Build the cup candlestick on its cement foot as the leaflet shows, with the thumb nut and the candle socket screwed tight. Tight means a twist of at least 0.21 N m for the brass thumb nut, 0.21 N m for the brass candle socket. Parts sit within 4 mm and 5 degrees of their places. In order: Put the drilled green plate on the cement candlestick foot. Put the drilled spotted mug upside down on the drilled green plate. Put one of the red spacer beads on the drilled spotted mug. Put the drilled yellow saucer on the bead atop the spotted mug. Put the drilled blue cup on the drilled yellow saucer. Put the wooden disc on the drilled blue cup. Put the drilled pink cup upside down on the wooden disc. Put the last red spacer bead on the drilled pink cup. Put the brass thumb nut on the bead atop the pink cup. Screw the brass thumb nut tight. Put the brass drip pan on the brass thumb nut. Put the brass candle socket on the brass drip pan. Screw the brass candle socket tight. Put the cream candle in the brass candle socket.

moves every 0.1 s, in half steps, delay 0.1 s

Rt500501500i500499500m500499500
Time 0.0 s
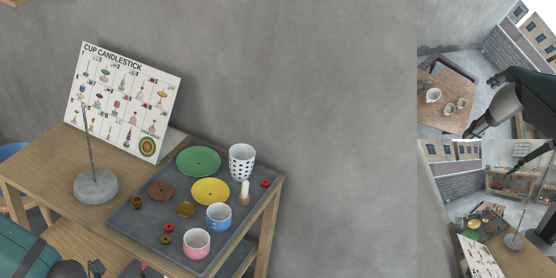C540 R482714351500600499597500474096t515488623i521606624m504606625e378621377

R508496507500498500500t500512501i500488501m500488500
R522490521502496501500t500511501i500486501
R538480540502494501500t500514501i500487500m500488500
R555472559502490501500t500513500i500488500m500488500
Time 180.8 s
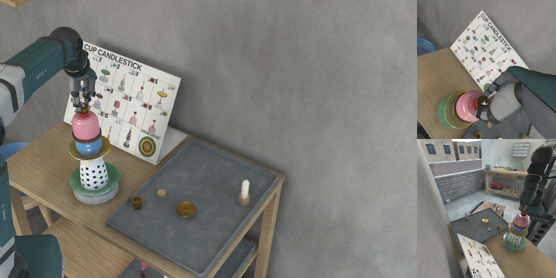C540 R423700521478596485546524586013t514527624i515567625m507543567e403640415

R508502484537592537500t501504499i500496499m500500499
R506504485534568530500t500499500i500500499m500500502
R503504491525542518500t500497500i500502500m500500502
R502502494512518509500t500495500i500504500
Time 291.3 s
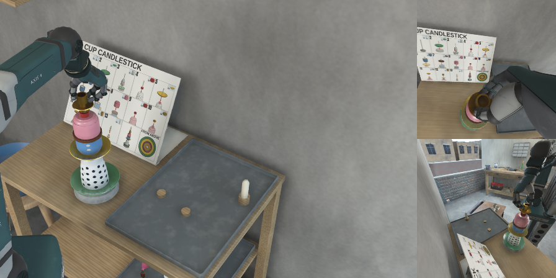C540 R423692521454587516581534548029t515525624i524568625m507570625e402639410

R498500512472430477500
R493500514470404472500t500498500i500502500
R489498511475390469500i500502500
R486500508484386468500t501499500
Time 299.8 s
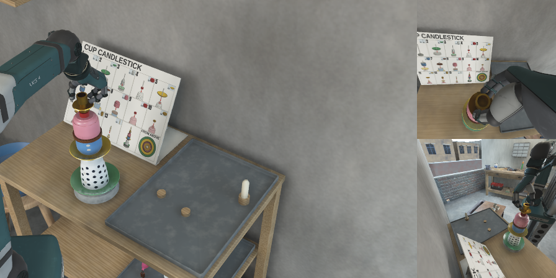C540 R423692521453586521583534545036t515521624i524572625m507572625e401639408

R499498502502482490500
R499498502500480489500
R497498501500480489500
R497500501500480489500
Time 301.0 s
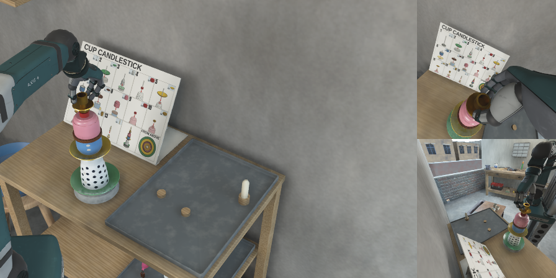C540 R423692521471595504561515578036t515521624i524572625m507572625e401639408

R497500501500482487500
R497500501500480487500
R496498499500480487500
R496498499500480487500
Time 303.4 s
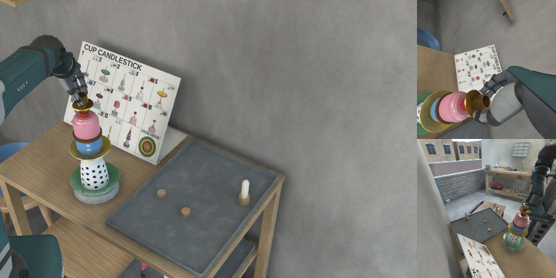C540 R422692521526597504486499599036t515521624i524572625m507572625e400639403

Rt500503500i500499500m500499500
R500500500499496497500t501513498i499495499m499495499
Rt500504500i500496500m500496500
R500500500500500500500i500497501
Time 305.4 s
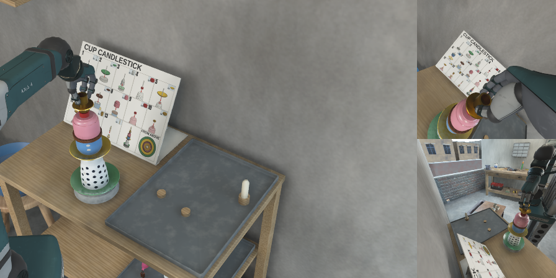C540 R423692521486599508543499590021t515531624i524566625m506567624e400639404

R501510496512534524500
R501510498507520515500
R500510500504510508500
hold
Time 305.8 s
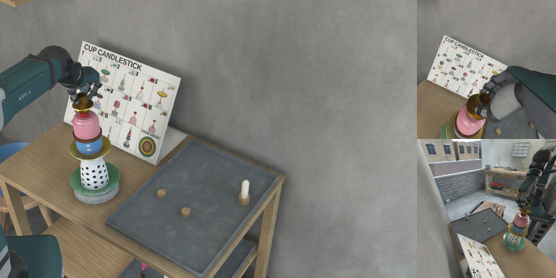C540 R423693520475595520561499579021t516531624i524566625m506567624e399639400

hold
R497506501499502502500t502523492i498488497m500489497
R497502501t500508498i499496499m500496499
R497498501t500499500i500501500m500501500
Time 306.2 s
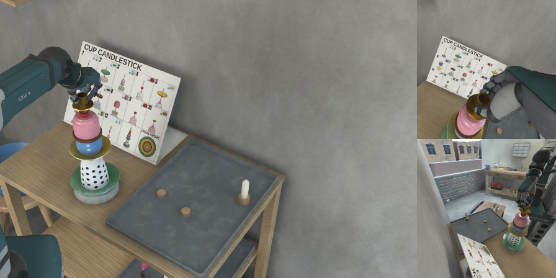C540 R423693520475595521562499579021t517530624i524567625m506567624e399639399

R497496501496496499500t500497500i500503500m500503500
R495494502490480488500t500495500i500505500m500505500
R494494504484462475500t499492500i500506500m500506501
R493498506481450465500t499494500i500503500m500505501
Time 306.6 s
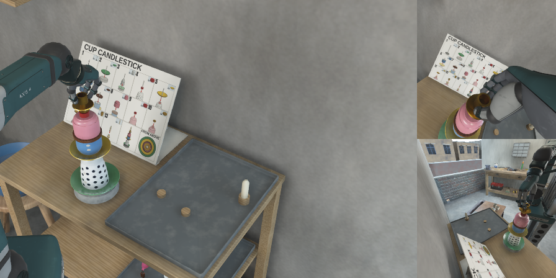C540 R423692520479597513554500584030t516526624i524571625m506570624e399639401

R494500504484444464500i499500500m500501501
R493500502487444461500
R491500501491442460500i500499500
R489500500496444460500
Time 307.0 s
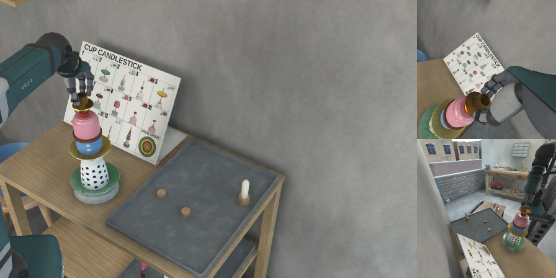C540 R423692521508600499510500599036t516521624i524572625m506573625e400639405

R490500498499448461500
R493500497502462471500
R494502498503476482500t500505500i500494500m500494500
R498502499t500502500i500499500m500499500
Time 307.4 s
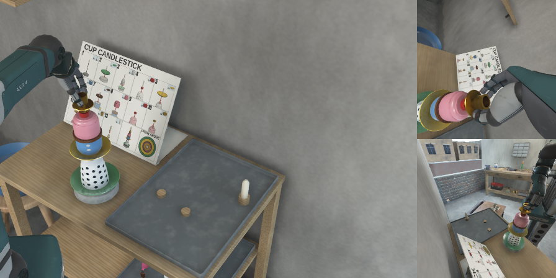C540 R422692520528596505483500598036t516521624i524572625m506572625e400639403

Rt501512498i499494499m500494498
R500500500500500500500t499503500i500495500m500495500
Ri500496500m500496500
Rt500503500i500499500m500498500
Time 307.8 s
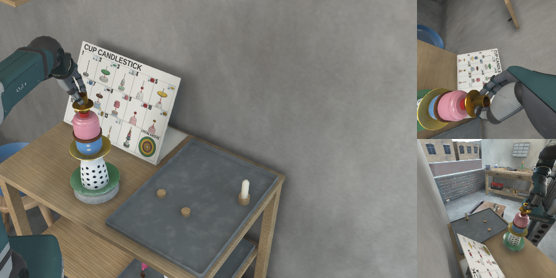C540 R422692521530595506480500598024t516528624i524566625m506567625e400639403

R501500498t502517495i499494498m500493497
Rt503528489i498488496m500488494
Rt503528488i498487495m499486493
R500504500t503529488i498485495m499484493
R500508500499504502500t502528489
R502510501498514510500m500484494
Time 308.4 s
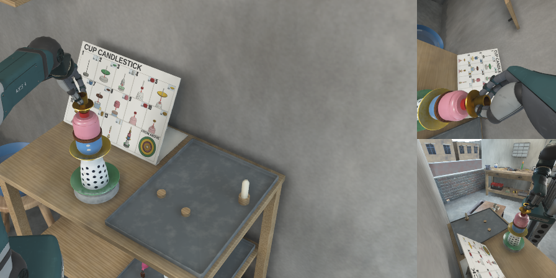C540 R422692520530595506480500598020t516531623i524564624m505567624e400639403

R506510502497524518500
R507510503497534526500
R507510503498544533500
R508510501502550535500
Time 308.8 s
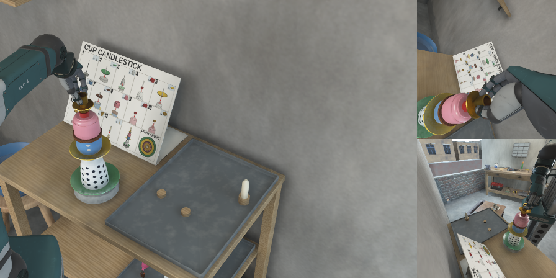C540 R422692521516599501499499600019t515531623i524564624m506567624e400639404

R509510499504550536500
R507512498506550534500
R508512496511550534500
R507510494513548533500
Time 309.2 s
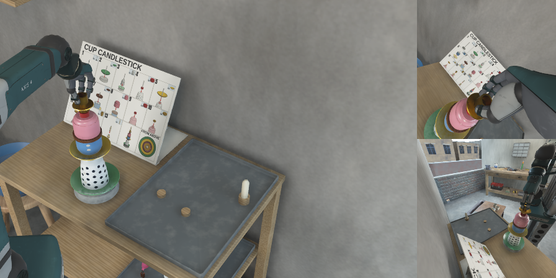C540 R422693521491600504535499594019t516531623i524564624m506567624e400639405

R507510494514546531500
R504510495512534524500
R504510495510522514500
R501508496504510508500
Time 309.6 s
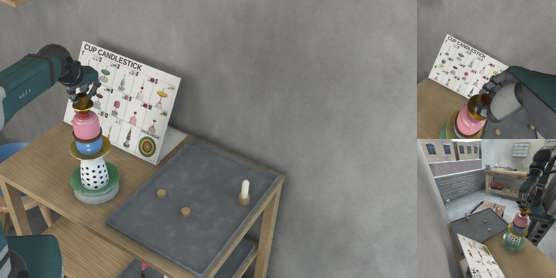C540 R423693521476595518559499581019t517531623i525564625m506567624e399639401

hold
hold
hold
R500504500499502502500t501522492i498490497m500488496
R498502499501502503500t500508498i499497499m500496499
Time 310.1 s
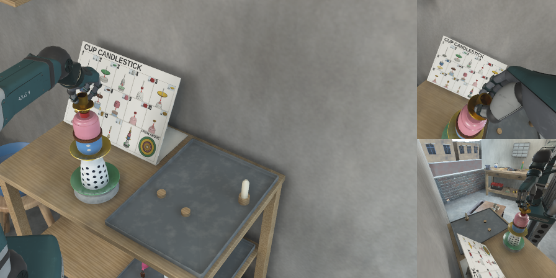C540 R423693521475595520561500579020t517531623i525564625m506567624e399639400

R498498499t500499500i500501500m500501500
R501494498496496499500t500497500i500503500m500503500
R500494500489480485500t500495500i500504500m500504500
R497496503482462474500t498492500i499505500m500506500
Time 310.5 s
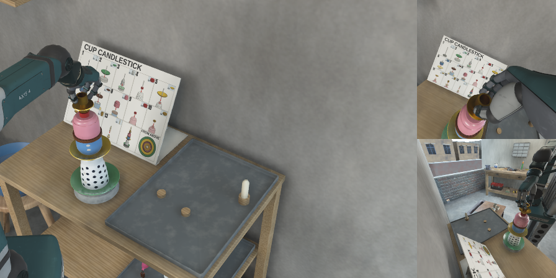C540 R423692521476595518560500580026t518528624i525568625m506569624e399639400

R494498504483450466500i499505500m500503501
R492498504484446464500t498496501i499503500m500500501
R491498501487444461500
R491500501491442460500
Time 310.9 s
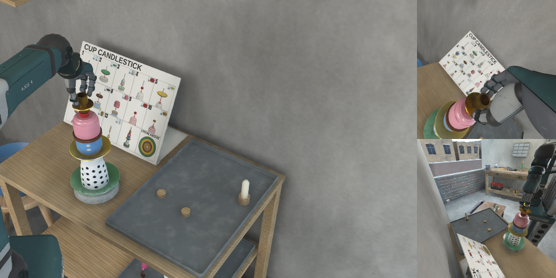C540 R423692520497600501526500596037t516521624i524573625m506573625e400639404

R491502501496444460500i500499500
R492502499499448461500
R493502497502462471500
R494500498503476482500t500507500i500495500m500494500
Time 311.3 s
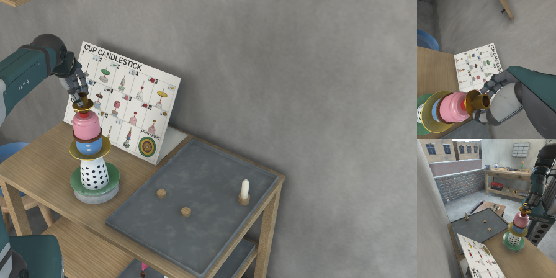C540 R423692521525597503487500599036t515521625i524572625m506572625e400639404

R498500499501488492500t500504499i500499500m500499499
Rt501514497i499494499m500494498
R500500500500500500500t502523493i498489497m500489496
Rt503530489i498485496m500484495
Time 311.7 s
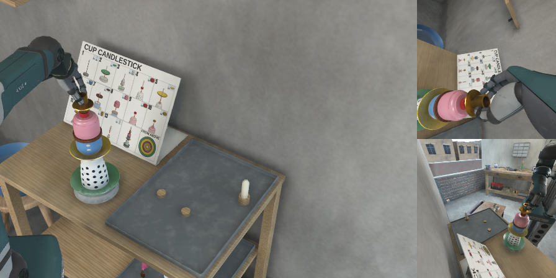C540 R422692521530595506479500598024t516529623i523568625m506568624e400639403

hold
R498500499t502528488i499486496m499484494
R498504499499502502500
R500508500499504504500
R502510501498512510500
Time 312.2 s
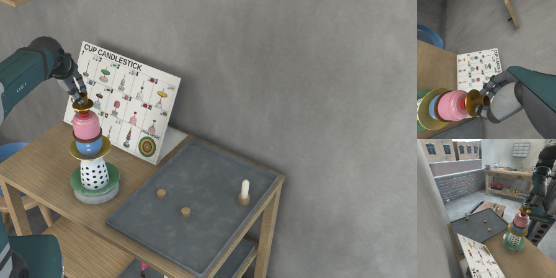C540 R422692520530595506480500598020t515531623i524565625m505567625e400639403

R504512501497522518500
R503510503497534526500
R505510504498544533500
R507510503501550537500t506528489
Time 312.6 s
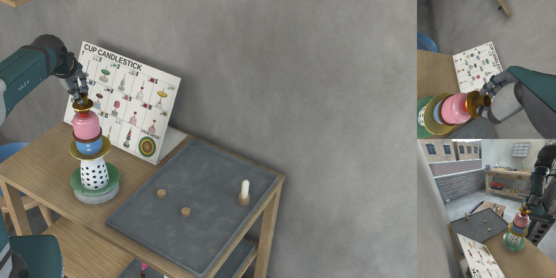C540 R422692521516599501499499600020t513531623i524564624m505567624e400639404

R506510500504550536500
R507510498506550534500
R507510498511550534500t508529488
R506510496513550533500
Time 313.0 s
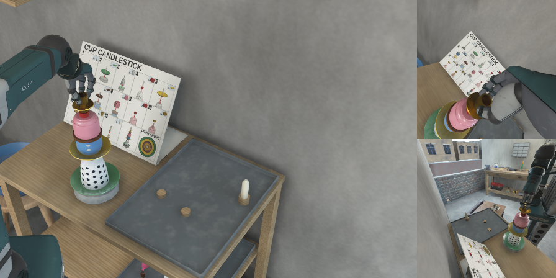C540 R422692521491600504535499594020t512531623i525564624m505567624e400639405

R506510496516546532500
R503510497512534524500
R503510497507522515500t509528489i497487496
R503510499504510508500
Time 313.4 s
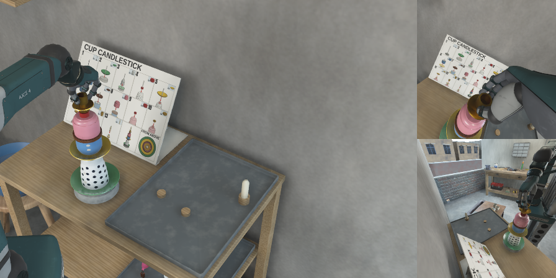C540 R423693521476595518559500581020t512531623i525565625m505567624e399639401

hold
R500508500499502502500
Rt510528489i496486495
Rt508522493i497489497m500488496
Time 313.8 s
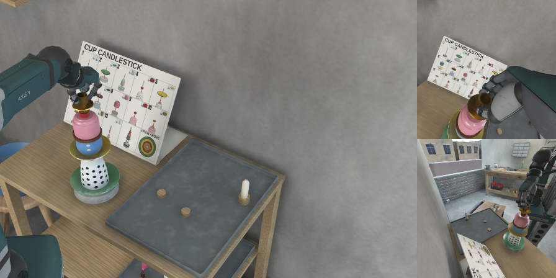C540 R423693521475595520561500579020t513531623i525565625m505567624e399639400

R500506500499502502500t503508498i499496499m500496499
R500502500501504503500t500499500i501501500m500501500
R502500501499502502500t500497500i500503500m500503500
R503496499496498499500t500495500i500505500m500505500
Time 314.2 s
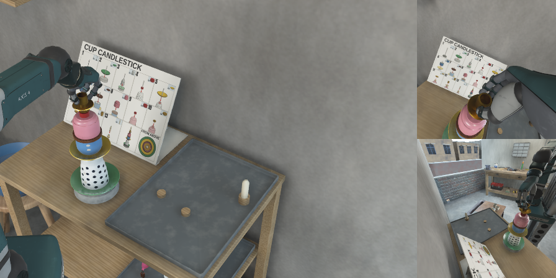C540 R423692521474594520562500579024t512529623i525567625m505569624e399639400

R499494502490480486500t502492501i499506500m500506501
R497496503485462473500m501503501
R494498504481450465500t502496501i499502500m501499501
R494500504484446464500m501498500
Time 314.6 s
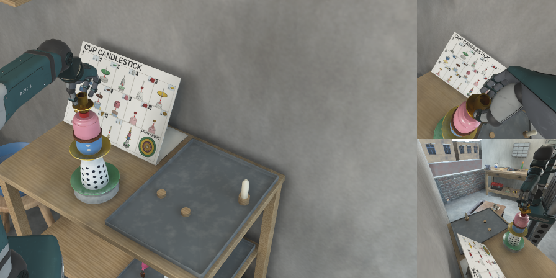C540 R423692521487599506541499591037t514522624i524573625m506574625e400639403

R493500502487444461500
R491500501491442460500
R489500500496444460500
R492500499499448461500
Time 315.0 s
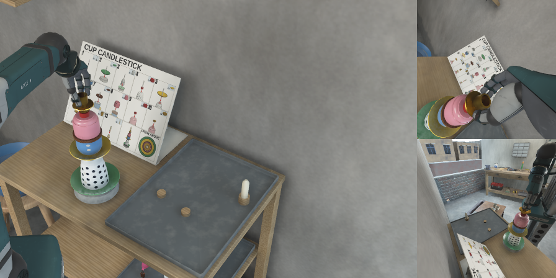C540 R423692521516599500500500600036t515521624i524573625m506572625e400639405

R494500498500462470500
R494502498503476482500t501506500i500494500m500494500
R496502499501488492500t501503500i500498500m500498500
Rt501514497i499493498m500494498
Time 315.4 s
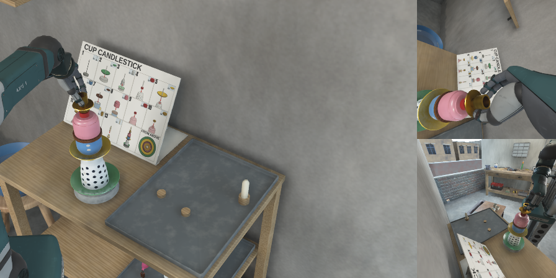C540 R422692521530595506479500598029t515525624i524569626m506569625e400639403

Rt500504500i500494500m500499500
Ri500496500m500500501
Rt500503499i499500500m500497499
Rt502517495i499494498m499491497
Rt503528489i498488496m499485494
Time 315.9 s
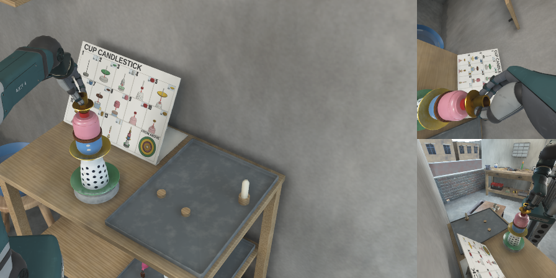C540 R422692521530595506479500598024t515529624i523567625m507569625e400639403

Rt503529489i498487496m499485494
R502504501500502500500t503529488i498485495m500483493
R502508501500504504500
R504510501498514510500t503529488
R504510501497524518500
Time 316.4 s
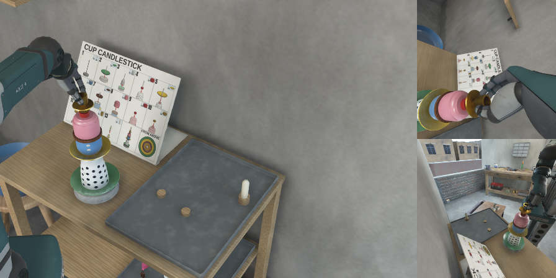C540 R422692520529596506482500598020t515531623i524565625m507568625e400639403

R506510502498540529500
R509510503500554540500
R510510502503562544500
R511510500507562543500t509530488i498488496m498483494
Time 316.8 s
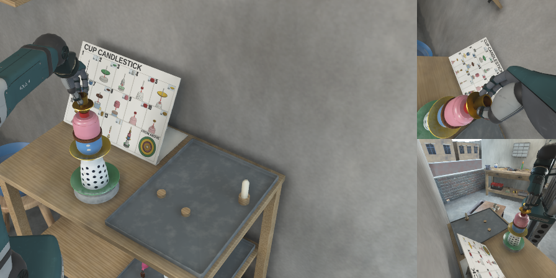C540 R422692521502600500518499598019t509531623i524563624m507568625e400639405

R510510497514562542500
R510510495518558539500t514530488
R510510497513542528500
R508510496508526518500t516529488m499481493
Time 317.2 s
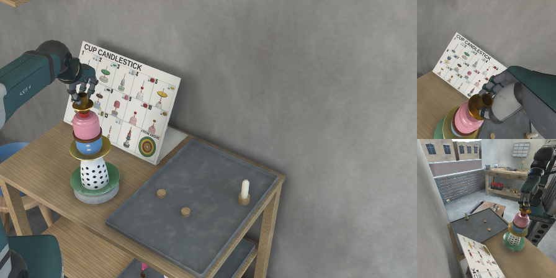C540 R422692521480597513551499586019t507532622i525563625m506569625e400639402

hold
R507510498500506504500
R505508498
hold
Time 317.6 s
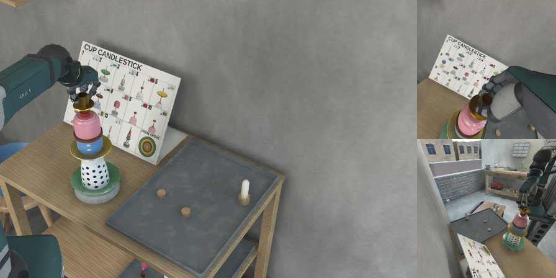C540 R422693521477596517558499582018t515532623i525562624m506569625e399639401

hold
R505504498499504502500t507522492i497492497m500485495
R507500498t502508498i499497499m500495499
R507498498t500499500i500501500m500501500
R503494497496498499500t500497500i500503500m500503500
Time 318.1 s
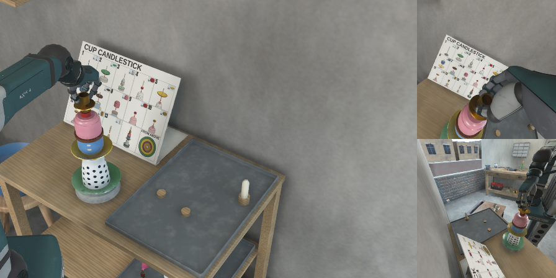C540 R423693521476596518558499581021t515531624i525564625m506570625e399639401

R499494497487474482500t500496500i500504500m500505500
R497494501481450465500t500491500i499506500m500505500
R494498504480434456500i499506500m500504500
R490500503484430451500t500495501i499505500m500499500
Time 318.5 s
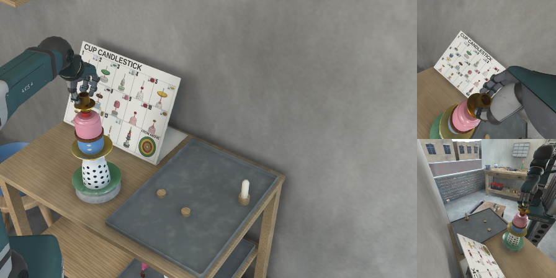C540 R423692521495600502530499595035t515523623i524571625m506576625e400639405

R489500500491430450500i499502501m500497500
R490500498497434452500
R493500497501452464500i500499500m500498500
R494502498501472479500t500505500i500494500m500494500
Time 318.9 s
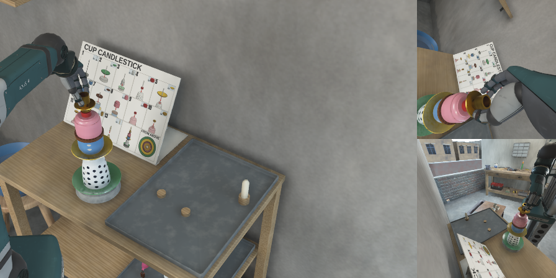C540 R423692521527596504485500599036t515522624i524573626m506573625e400639404

R496502499501488492500i500493500m500489500
Rt500505500m500495500
Rt500504500i500494500m500501499
Rt500504500i500495500
